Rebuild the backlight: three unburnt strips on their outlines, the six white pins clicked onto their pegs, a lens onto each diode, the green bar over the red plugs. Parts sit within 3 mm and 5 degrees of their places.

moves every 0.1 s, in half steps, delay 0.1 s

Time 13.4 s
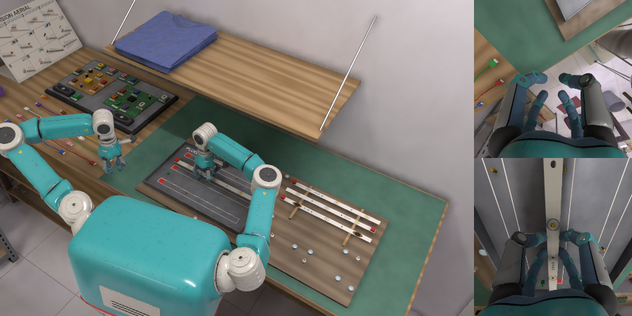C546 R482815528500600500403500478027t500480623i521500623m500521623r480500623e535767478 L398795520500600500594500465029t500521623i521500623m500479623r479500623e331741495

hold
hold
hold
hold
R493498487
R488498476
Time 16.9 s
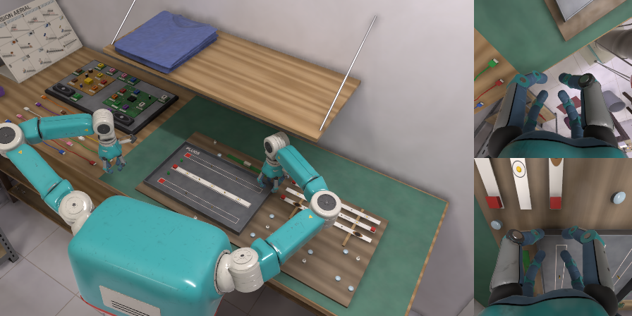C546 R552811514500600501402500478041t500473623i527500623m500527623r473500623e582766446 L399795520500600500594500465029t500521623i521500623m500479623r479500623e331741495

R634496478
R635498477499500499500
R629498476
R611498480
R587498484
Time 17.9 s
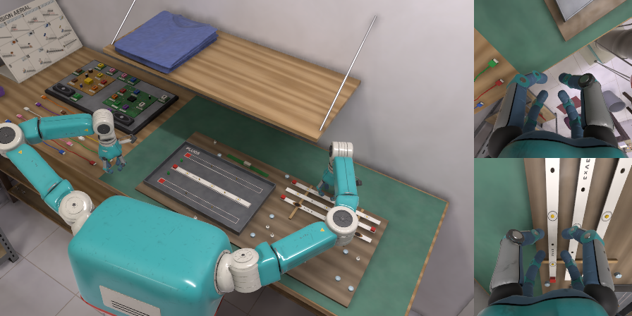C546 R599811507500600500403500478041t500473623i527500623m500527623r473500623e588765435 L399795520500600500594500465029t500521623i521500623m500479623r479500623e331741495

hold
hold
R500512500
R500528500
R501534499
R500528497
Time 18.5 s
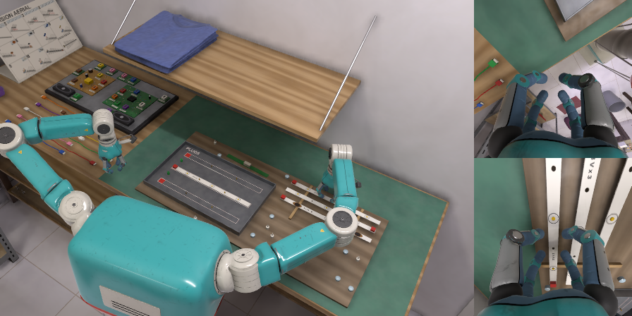C546 R599816507500600500402500478041t500473623i527500623m500527623r473500623e588768435 L399795520500600500594500465029t500521623i521500623m500479623r479500623e331741495

R499518499
R499512499t500504500i496500500m500496500r504500500
R499506499t500505500m500495500r505500500
Rt500505500i496500500r505500500
Rt500505500i495500500m500495500r505500500
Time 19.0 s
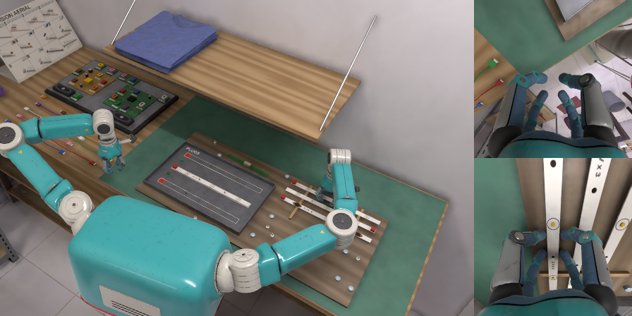C546 R599820507500600500403500478032t500477623i524500623m500523623r477500623e588769435 L399795520500600500594500465029t500521623i521500623m500479623r479500623e331741495

Rt500505500m500495500r505500500
R501498499i495500500
Rt500502499i497500499m500497499r503500499
Rm500497498
R499498499
R499496499
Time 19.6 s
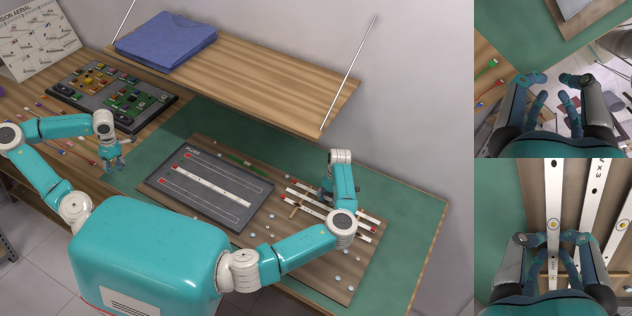C546 R599820507500600500403500478027t500480623i521500623m500520623r480500623e588769435 L399795520500600500594500465029t500521623i521500623m500479623r479500623e331741495

R499484499
R497470500
R487458504
R469456511
R439468522
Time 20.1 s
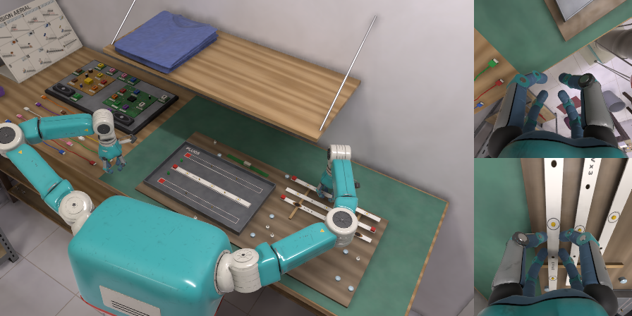C546 R596812508500600500402500478027t500480623i521500623m500521623r480500623e588766436 L399795520500600500594500465029t500521623i521500623m500479623r479500623e331741495

R414484532
R401494536
R403496534
R403498534
R403496537
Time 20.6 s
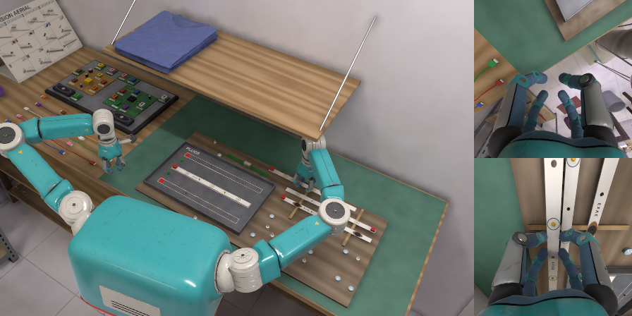C546 R572811517501600500403501478027t500480623i521500623m500521623r480500623e582766446 L399795520500600500594500465029t500521623i521500623m500479623r479500623e331741495

R401498536
R401496536
R403498534
R404496536501500501500
R403498537
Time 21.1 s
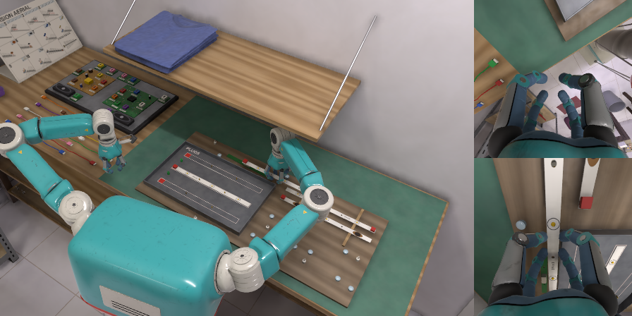C546 R545811527500600500403500478027t500480623i521500623m500521623r480500623e570767459 L399795520500600500594500465029t500521623i521500623m500479623r479500623e331741495

R403496537
R401496536m500499500
R403496534
R403498534
R401498536
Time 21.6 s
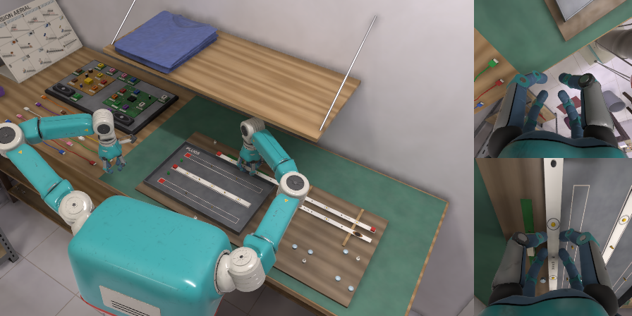C546 R519811537500600500403500478028t500480623i521500623m500521623r480500623e551766472 L399795520500600500594500465029t500521623i521500623m500479623r479500623e331741495

R401496536
R406498534500500500500
R417506529
R433514522
R460520513
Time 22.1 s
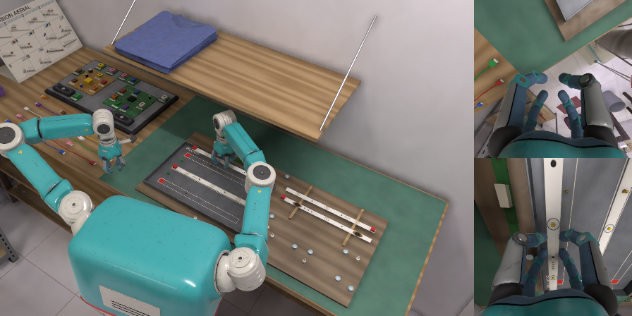C546 R496813545500600500403500478028t500480623i521500623m500521623r480500623e526766479 L398795520500600500594500465029t500521623i521500623m500479623r479500623e331741495

R483520505
R496514501
hold
L499496499
hold
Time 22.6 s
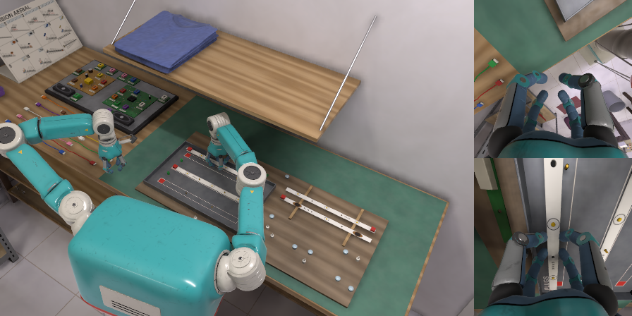C546 R494816546500600500403500478028t500480623i521500623m500521623r480500623e523767480 L398795520500600500594500465029t500521623i521500623m500479623r479500623e331741495

R501496499
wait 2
R493496487
R486496477
R491502481
R496506493
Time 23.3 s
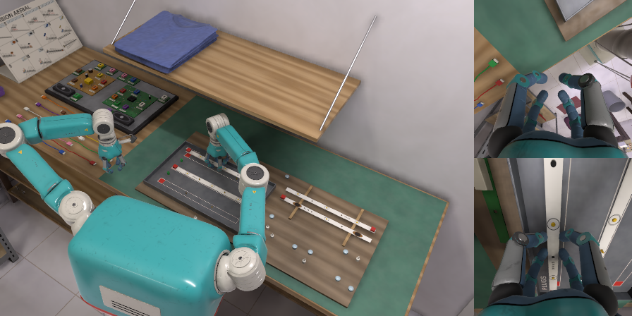C546 R493816544500600500403500478028t500480623i521500623m500521623r480500623e526767480 L398794520500600500594500465029t500521623i521500623m500479623r479500623e331741495

R499506499m500497499
R499504499
R500504497
R500504497
R500502500
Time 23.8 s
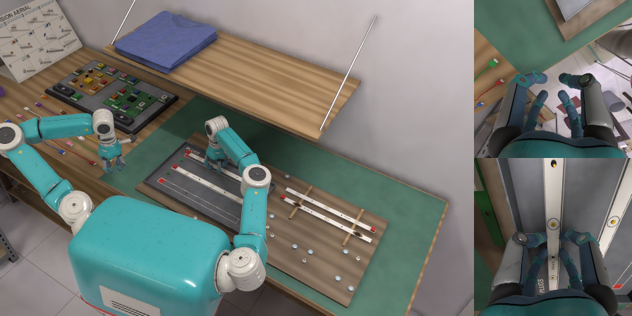C546 R492818543500600500403500478027t500480623i521500623m500521623r480500623e527769479 L398794520500600500594500465029t500521623i521500623m500479623r479500623e331741495

R500500500
R500500497
hold
hold
R500500500m500498499r501500499
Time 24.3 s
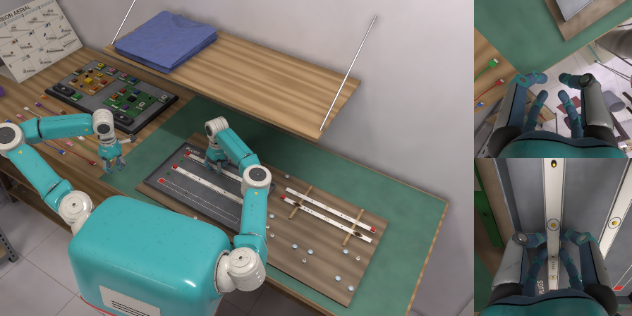C546 R492819543500600500403500478027t500480623i521500623m500521623r480500623e527769479 L398794520500600500594500465029t500521623i521500623m500479623r479500623e331741495

R500502500t500501500i499500500m500499500r501500500
R499500499t500499500i501500500m500501500r499500500
R499496499t500497500i502500500m500502500r498500500
R499486499t500496500i504500500m500504500r496500500
R503472497t500495500i505500500m500505500r495500500
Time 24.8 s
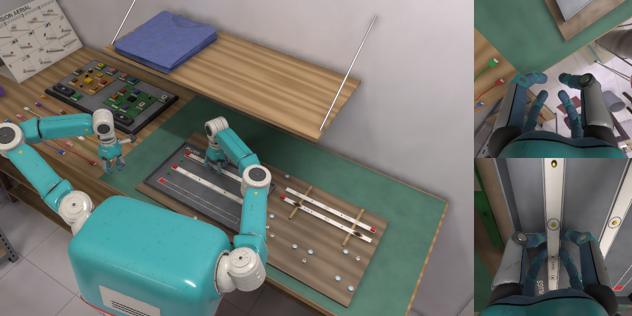C546 R492819543500600500403500478030t500479623i522500623m500522623r479500623e527769479 L398795520500600500594500465029t500521623i521500623m500479623r479500623e331741495

R519460491t500495500r495500500
R539458480m500503500
R566470468
R586484457i501500500
R597494452
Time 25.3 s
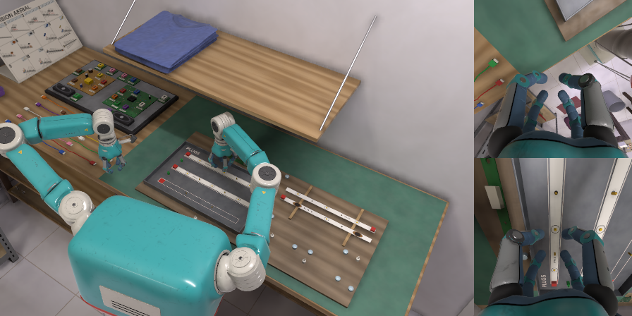C546 R503811538500600500402500478040t500473623i527500623m500527623r473500623e543765475 L398794520500600500594500465029t500521623i521500623m500479623r479500623e331741495

R597496452
R597498452
R599498453
R600498452
R597496452
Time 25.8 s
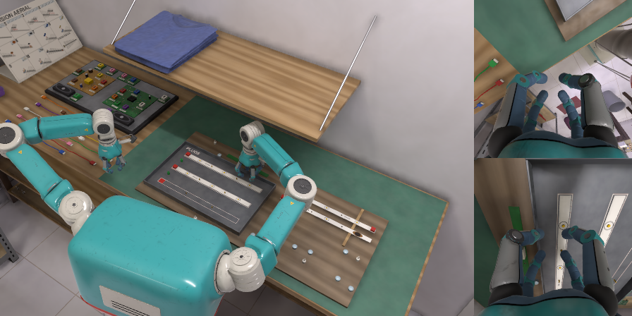C546 R529811526500600500403500478041t500473623i527500623m500527623r473500623e567766462 L399794520500600500594500465029t500521623i521500623m500479623r479500623e331741495

R597496452
R597496452
R597498452
R597498452
R597496452
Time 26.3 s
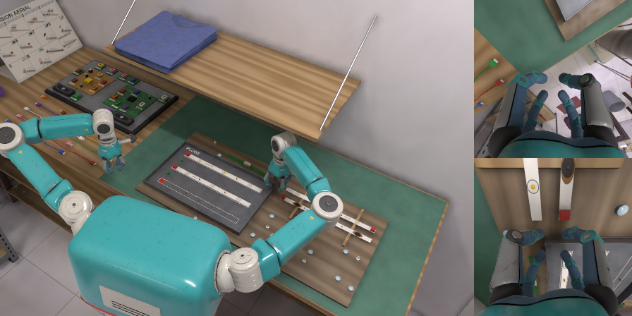C546 R556811513500600500403500478041t500473623i527500623m500527623r473500623e583766444 L398794520500600500594500465029t500521623i521500623m500479623r479500623e331741495

R597496452
R597496452
R599498453
R599498453
R596498453
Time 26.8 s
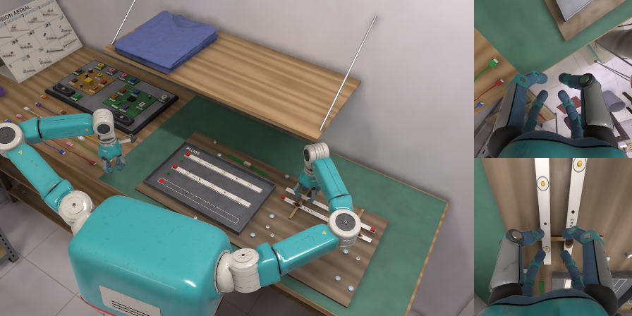C546 R582811501500600500403500478041t500473623i527500623m500527623r473500623e591765428 L399794520500600500594500465029t500521623i521500623m500479623r479500623e331741495

R586496457
R573496464
R553498472
R534498481
R514496492
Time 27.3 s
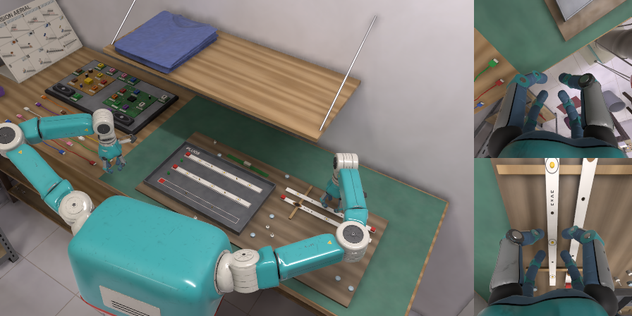C546 R602811492500600500403499478041t500473623i527500623m500527623r473500623e593764420 L399794520500600500594500465029t500521623i521500623m500479623r479500623e331741495

hold
hold
hold
hold
R499514499
R499530499
